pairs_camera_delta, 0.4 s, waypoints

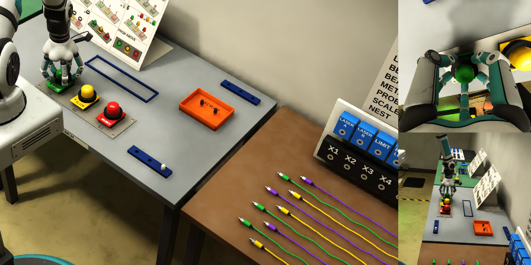R -440 -186 1718, -13 68 72, -30 67 -69, 54, tips 0 -35 147, 33 -11 147, 21 29 147, -20 28 146, -33 -11 147. Base. Camera 1214, 13 -68 -72

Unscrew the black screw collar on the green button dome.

position x=+0 y=-2 z=-2 rotation rx=+0.0 ry=-0.3 rz=-0.4 grip=+5 thumb thumb_x=+0 thumb_y=-3 thumb_z=+0 index index_x=+3 index_y=-1 index_z=+0 middle middle_x=+1 middle_y=+1 middle_z=+0 ring ring_x=-2 ring_y=+2 ring_z=+0 little little_x=-3 little_y=-1 little_z=+0
